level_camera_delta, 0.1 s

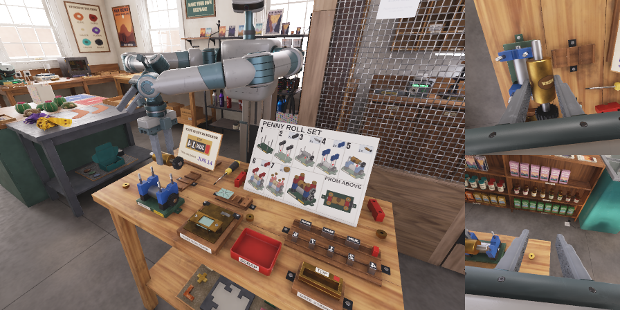R -432 220 833, -42 58 -70, -86 0 51, 52. L -251 366 684, 1 100 1, 51 -1 86, 43. Base. Camera 538, 0 46 89, 100 1 0

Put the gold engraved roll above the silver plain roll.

R500500501 L479510453499500500490 B500500500
